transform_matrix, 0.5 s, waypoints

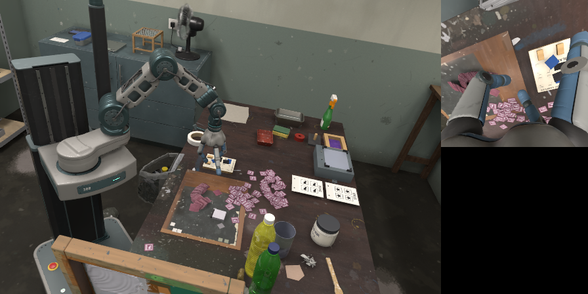R 199 533 102, 4 -1 -100, 38 93 0, 27, tips 0 -23 158, 124 0 138, 0 23 158, -124 0 138. Camera 1109 -253 1006, -61 56 -57, 61 78 12
matrix: -0.926 0.375 0.039 0.199 0.375 0.927 -0.011 0.533 -0.040 0.004 -0.999 0.102; gripper: 0.027; thumb: 0.000 -0.023 0.158; index: 0.124 0.000 0.138; middle: 0.000 0.023 0.158; ring: -0.124 0.000 0.138

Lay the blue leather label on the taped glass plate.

matrix: -0.944 0.331 0.001 0.149 0.331 0.944 0.001 0.617 -0.001 0.001 -1.000 0.054; index: 0.124 0.000 0.137
